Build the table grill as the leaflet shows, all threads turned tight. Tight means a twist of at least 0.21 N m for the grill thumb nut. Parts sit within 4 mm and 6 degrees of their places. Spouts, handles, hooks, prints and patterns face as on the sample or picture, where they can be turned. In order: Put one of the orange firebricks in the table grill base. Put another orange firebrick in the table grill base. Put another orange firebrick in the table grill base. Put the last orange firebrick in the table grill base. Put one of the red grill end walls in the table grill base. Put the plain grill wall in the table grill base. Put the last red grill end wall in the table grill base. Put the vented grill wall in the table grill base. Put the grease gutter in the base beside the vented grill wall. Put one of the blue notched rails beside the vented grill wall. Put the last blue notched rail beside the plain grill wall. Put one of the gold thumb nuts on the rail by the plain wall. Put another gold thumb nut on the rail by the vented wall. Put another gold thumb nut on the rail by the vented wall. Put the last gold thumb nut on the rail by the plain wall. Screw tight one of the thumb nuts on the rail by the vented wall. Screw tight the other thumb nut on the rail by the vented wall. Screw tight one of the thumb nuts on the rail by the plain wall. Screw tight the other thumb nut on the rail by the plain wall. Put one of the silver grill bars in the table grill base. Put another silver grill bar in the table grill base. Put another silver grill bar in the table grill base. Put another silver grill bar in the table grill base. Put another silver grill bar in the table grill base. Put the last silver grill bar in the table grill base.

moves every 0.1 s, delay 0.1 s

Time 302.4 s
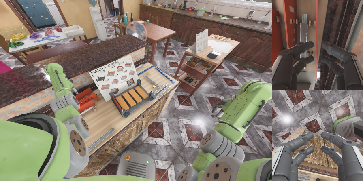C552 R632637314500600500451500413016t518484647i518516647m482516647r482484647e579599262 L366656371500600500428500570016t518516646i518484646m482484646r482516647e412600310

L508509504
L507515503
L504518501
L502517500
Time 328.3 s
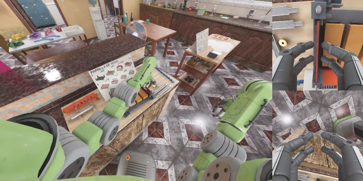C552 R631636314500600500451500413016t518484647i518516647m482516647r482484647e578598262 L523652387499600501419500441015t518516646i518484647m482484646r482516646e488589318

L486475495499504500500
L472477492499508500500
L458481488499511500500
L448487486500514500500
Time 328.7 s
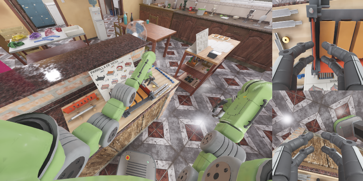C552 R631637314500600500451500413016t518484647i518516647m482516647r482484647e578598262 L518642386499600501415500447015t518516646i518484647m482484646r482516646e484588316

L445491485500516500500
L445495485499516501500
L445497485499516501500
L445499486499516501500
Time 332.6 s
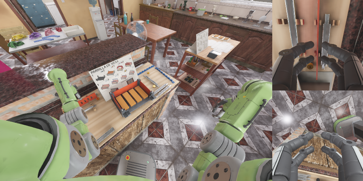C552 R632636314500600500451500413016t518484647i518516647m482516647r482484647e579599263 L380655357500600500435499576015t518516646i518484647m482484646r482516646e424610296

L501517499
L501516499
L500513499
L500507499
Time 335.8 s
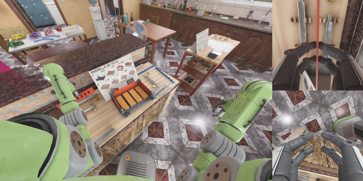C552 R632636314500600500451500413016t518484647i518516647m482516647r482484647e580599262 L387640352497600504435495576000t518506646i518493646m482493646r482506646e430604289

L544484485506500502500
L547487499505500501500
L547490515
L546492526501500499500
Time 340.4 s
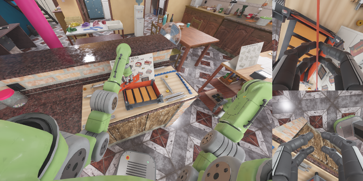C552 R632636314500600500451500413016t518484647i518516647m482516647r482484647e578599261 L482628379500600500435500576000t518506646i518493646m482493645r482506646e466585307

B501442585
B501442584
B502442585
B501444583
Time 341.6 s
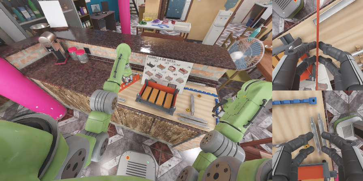C552 R631637314500600500451500413016t518484647i518516647m482516647r482484647e577599262 L482628379500600500435500576000t518506646i518493646m482493645r482506646e465585307

B499480529
B499487520
B500493511
hold
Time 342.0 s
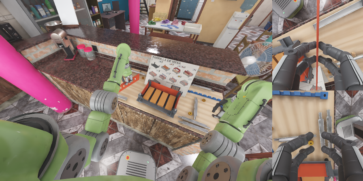C552 R631637314500600500451500413016t518484647i518516647m482516647r482484647e578599262 L482628379500600500435500576000t518506646i518493646m482493645r482506646e465585305

hold
hold
hold
hold
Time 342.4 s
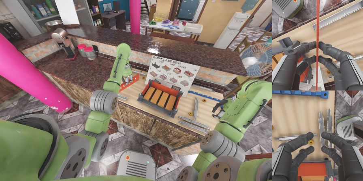C552 R632636314500600500451500413016t518484647i518516647m482516647r482484647e579599262 L482628378500600500435500576000t518506646i518493646m482493645r482506646e466585305

hold
hold
hold
hold
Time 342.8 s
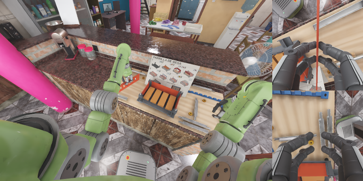C552 R631636314500600500451500413016t518484647i518516647m482516647r482484647e579599262 L482628379500600500435500576000t518506646i518493646m482493645r482506646e466585305

hold
L507496495500501500500
Re501499501 L517494490500504500500e508504498
L531492483500512500500
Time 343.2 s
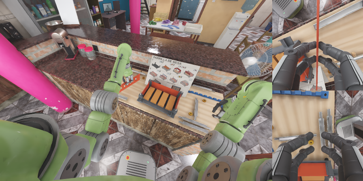C552 R632636313500600500451500413016t518484647i518516647m482516647r482484647e579599262 L485628377500600500436500577000t518506646i518493646m482493645r482506646e467585305

L540491478500520500500
L547491474500527500500
L549495472500530501500t500476486i500538473r500465475
L549496471500531501500
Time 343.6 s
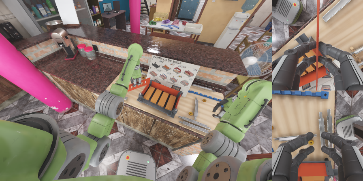C552 R631636314500600500451500413016t518484647i518516647m482516647r482484647e579598262 L502625369499600500463500593000t518506646i518493646m482493645r482506646e473585301

L548498471500531500500
L548499471500531500500
L548501471499531500500
L546503471499531500500
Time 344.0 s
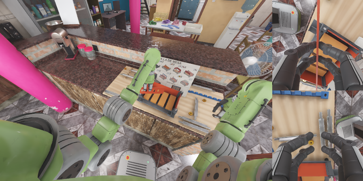C552 R631636314500600500451500413016t518484647i518516647m482516647r482484647e579598262 L523624357498600501507499600000t518506646i518493646m482493645r482506646e481586296

L543508473500530500500e520502492
L533514479500525500500
L521518486500518500500
L509515493500509500500
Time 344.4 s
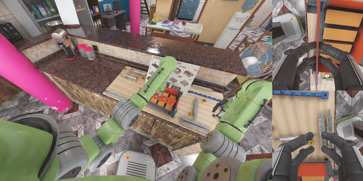C552 R631636314500600500451500413016t518484647i518516647m482516647r482484647e578598263 L539630348497600501545500589000t518506646i518493646m482493645r482506646e489589293

L502508497
L498502499
hold
hold
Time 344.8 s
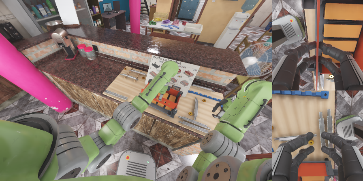C552 R631636314500600500451500413016t518484647i518516647m482516647r482484647e578598262 L541634347497600501550500587000t518506646i518493646m482493645r482506646e491592292

hold
hold
hold
L501501499
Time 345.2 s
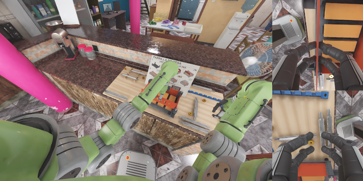C552 R631636314500600500451500413016t518484647i518516647m482516647r482484647e578598262 L541634347497600501549500587000t518506646i518493646m482493645r482506646e491593292

L502503499
L502503498
L500502499
L500502498
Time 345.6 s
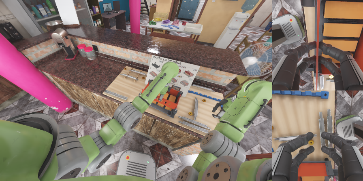C552 R631636314500600500451500413016t518484647i518516647m482516647r482484647e578598262 L542636347497600501549500587000t518506646i518493646m482493645r482506646e492593292

L500502498
L500502498
L499502498
L499502498
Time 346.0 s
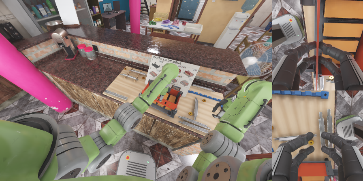C552 R631636314500600500451500413016t518484647i518516647m482516647r482484647e578598262 L542637347497600501549500587000t518506646i518493646m482493645r482506646e492594292

L498503499
L498505499499501499500
L497505499
L498502499500500499500
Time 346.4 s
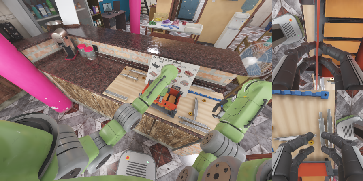C552 R631636314500600500451500413016t518484647i518516647m482516647r482484647e578598262 L542640347498600500550501587000t518506646i518493646m482493645r482506646e491596292

hold
hold
L498498499
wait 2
L499504499
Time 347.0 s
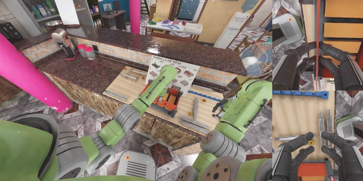C552 R631636314500600500451500413016t518484647i518516647m482516647r482484647e578598262 L542641347499600500550500587000t518506646i518493646m482493645r482506646e491597292

L498511499
L498518499
L498521499
L498523499
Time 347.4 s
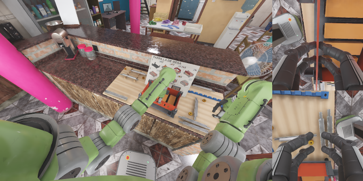C552 R631636314500600500451500413016t518484647i518516647m482516647r482484647e578598262 L542646347499600500550500587000t518506646i518493646m482493645r482506646e491600292

L498521499
L498516499500500500500
L499510499
L499503498
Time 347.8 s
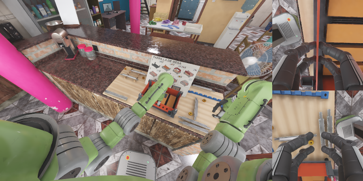C552 R631636314500600500451500413016t518484647i518516647m482516647r482484647e578598262 L542655347498600500550501587000t518506646i518493646m482493645r482506646e490605291

L499500498
hold
hold
L499498499
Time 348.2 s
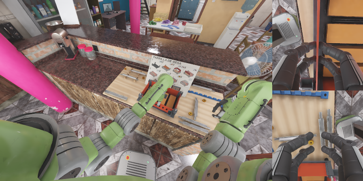C552 R631636314500600500451500413016t518484647i518516647m482516647r482484647e578598263 L542656347498600500550500587000t518506646i518493646m482493645r482506646e490606291

hold
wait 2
L498499499t500479489i500533479m500531480r500469479
Lt500491496i500515493m500514493r500486493
Lt500501500i500500501m500500501r500500501
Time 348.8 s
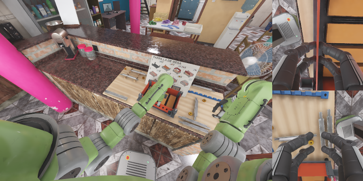C552 R631636314500600500451500413016t518484647i518516647m482516647r482484647e578598263 L542656347498600500550501587000t518506646i518493646m482493646r482507646e490606291

Li500499500m500499500r500501500
Lt500501499i500499499m500499499r500501499
Lt500501499i500498499m500498499r500501499
L499500499t500504500i500496500m500496500r500504500
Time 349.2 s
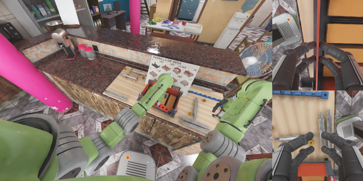C552 R631636314500600500451500413016t518484647i518516647m482516647r482484647e578598263 L542656347498600500550501587002t518509646i518491647m482491646r482509646e490606291

Lt500507500i500493499m500493500r500507500
Li500494500m500495501
Lt500503500i500497500
Lr500501501
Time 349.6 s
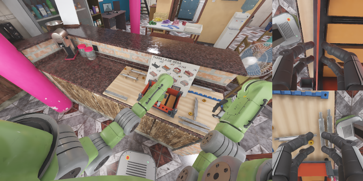C552 R631636314500600500451500413016t518484647i518516647m482516647r482484647e578598263 L542656347498600500550501587014t518515646i518485646m482485646r482514646e490606291

L498494499
L498488499
L499481499
L498477499
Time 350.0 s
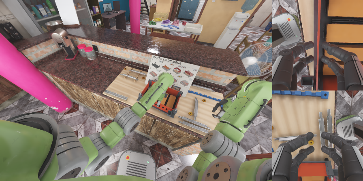C552 R631636314500600500451500413016t518484647i518516647m482516647r482484647e578598263 L542653347498600500550501587015t518516646i518484647m482484647r482516647e490605291

L491476499
L480477500500499500500
L466480502
L453484503500498500500
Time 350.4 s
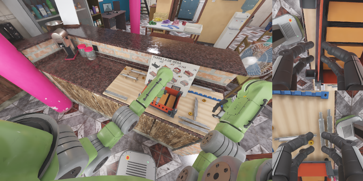C552 R631636314500600500451500413016t518484647i518516647m482516647r482484647e578598263 L537643347499600501549500587015t518516646i518484647m482484647r482516647e488600291

L447491504
L445496506499498500500
L446503510
L447508513500498501500
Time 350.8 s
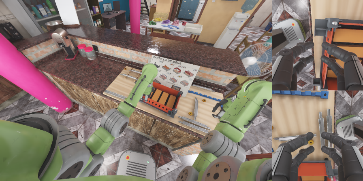C552 R631636314500600500451500413016t518484647i518516647m482516647r482484647e579598263 L516640350500600500547500588015t518516646i518484647m482484647r482516647e477600288

L449514515500498501500
L450516517500498500500
L451519518500498500500
L452520519
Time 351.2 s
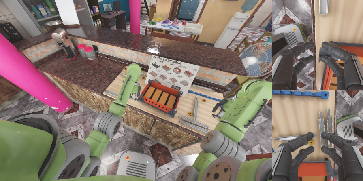C552 R631636314500600500451500413016t518484647i518516647m482516647r482484647e579598263 L495646357500600500544500590015t518516646i518484647m482484647r482516647e468605288

L454521519500498500500
L454522520
L455523520501498500500
L455523520
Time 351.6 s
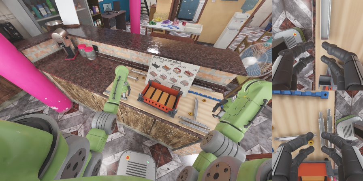C552 R632636314500600500451500413016t518484647i518516647m482516647r482484647e579598263 L478654364500600499543501590015t518516646i518484647m482484647r482516647e462611291

L455522520501498501500
L456522520
L461520518501499500500
L468517514501499500500
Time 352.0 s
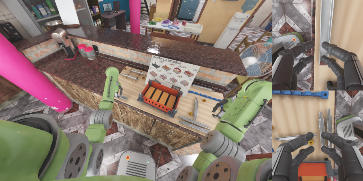C552 R632636314500600500451500413016t518484647i518516647m482516647r482484647e579598263 L457665374500600499540501592015t518516646i518484647m482484647r482516647e456615297

L479510509
L488505504
L496501501
hold
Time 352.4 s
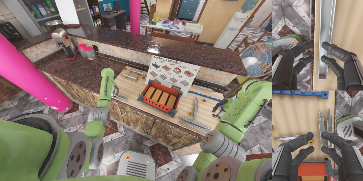C552 R632636314500600500451500413016t518484647i518516647m482516647r482484647e579598262 L450669377500600500540500592015t518516646i518484647m482484647r482516647e453616301

hold
hold
hold
hold
L500506500i500501500m500501500r500498500e500496502
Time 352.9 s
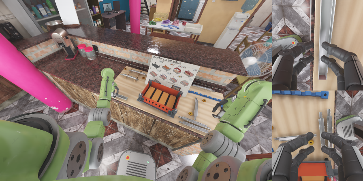C552 R632636314500600500451500413016t518484647i518516647m482516647r482484647e579598263 L450669378500600500539500592015t518516646i518484647m482484647r482516647e452616301

L501512500500499500500t500496499i500508497m500508497r500491497
L501515500t500499501i500501500m500501500r500499500
L500514499t500496499i500506498m500507498r500494498
L500508499t500501500i500497501m500497501r500504501
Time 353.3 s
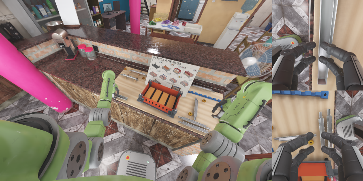C552 R632637314500600500451500413016t518484647i518516647m482516647r482484647e579599263 L450675378500600500539500592010t518514646i518488645m482488646r482512646e453617301

Lt500501500
Lr500505501
Lr500505502
Lt500498500i500501500m500502500r500503501
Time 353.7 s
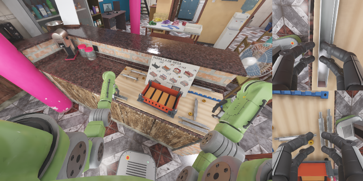C552 R632637314500600500451500413016t518484647i518516647m482516647r482484647e579599263 L450677378500600500539500592012t518514646i518486646m482486646r482513646e453618301

Lt500496501i500504501m500504501r500502501
Lr500501500
Lt500501500i500504500m500505500
Li500506500m500506500
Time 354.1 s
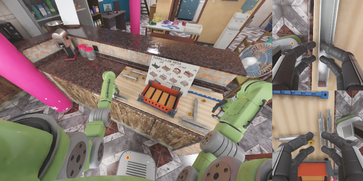C552 R632637314500600500451500413016t518484647i518516647m482516647r482484647e579599263 L450677378500600500539500592007t518512647i518489647m482489647r482512646e453618301

Li500506500m500506500
Li500505500
Lt500489496i500513493m500513493r500487495
Lt500479490i500525483m500526483r500473486
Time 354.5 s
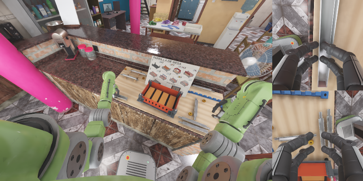C552 R632637314500600500451500413016t518484647i518516647m482516647r482484647e579599263 L450677378500600500539500592002t518513646i518495647m482495647r482513646e453618301

Lt500473485i500533475m500534474r500464477
Li500532476m500533475r500466478
Lt500476486
hold
Lm500532476
hold
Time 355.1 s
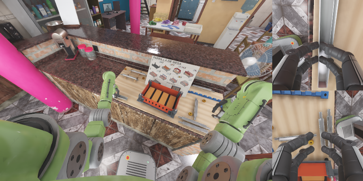C552 R632637314500600500451500413016t518484647i518516647m482516647r482484647e579599262 L450677378500600500539500592000t518509645i518497645m482497645r482510645e453618301

hold
hold
hold
L500498500
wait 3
L500490499
L500480498
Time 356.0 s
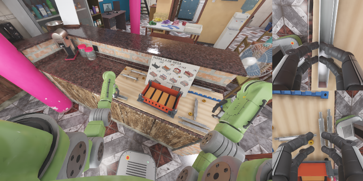C552 R632637314500600500451500413016t518484647i518516647m482516647r482484647e579599262 L450677378500600500539500592000t518509645i518497645m482497645r482510645e453618301

L504467496
L509459493500501500500
L516453491500502500500
L523453487
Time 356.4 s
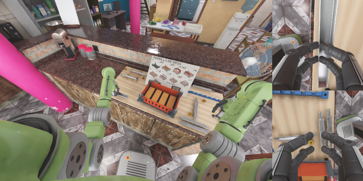C552 R632637314500600500451500413016t518484647i518516647m482516647r482484647e579599262 L452665377500600501539500592000t518509645i518497645m482497645r482510645e454614300

L532457483499502500500
L538463479
L543472477499502499500
L546479475
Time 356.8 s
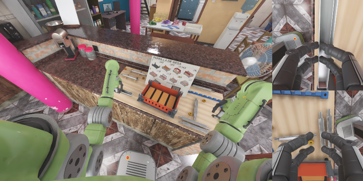C552 R632637314500600500451500413016t518484647i518516647m482516647r482484647e579599262 L465647371499600501542500591000t518509645i518497645m482497645r482510645e458606296

L549484474499502500500
L550487474499502500500
L550490474499502500500
L550493474i500531478m500531477e517497490
